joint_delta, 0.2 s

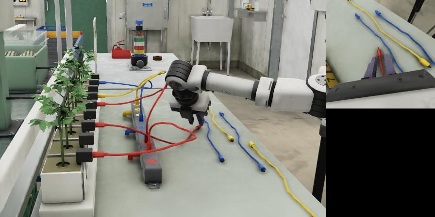R joints -43 72 83 87 67 97 89, 700 -106 38, -47 -44 -76, -69 72 1, 22. Torso joints 667. Base. Camera 1233 958 432, -35 -89 -29, -93 36 2

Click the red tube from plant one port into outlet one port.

R499492506519507485483500
